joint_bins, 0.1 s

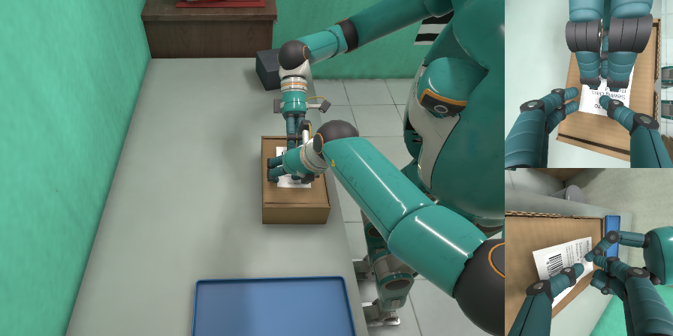R joints 43 33 -38 105 79 -64 -36, 409 40 907, 1 79 -61, 0 61 79, 13, tips 0 -16 146, 12 14 146, -12 14 147. L joints 75 62 -78 119 70 -49 80, 429 80 892, 25 -43 -87, -97 -7 -24, 29, tips 0 24 146, 12 -23 146, -12 -22 146. Torso joints 486. Base. Camera 514 585 1500, -1 -65 -76, -100 2 0

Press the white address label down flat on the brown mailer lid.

128 128 128 128 128 128 128 26 128 128 128 128 128 128 128 128 128 128 127 128 128 128 128 128 76 128 128 128 128 128 128 128 128 128 128 128 128 128
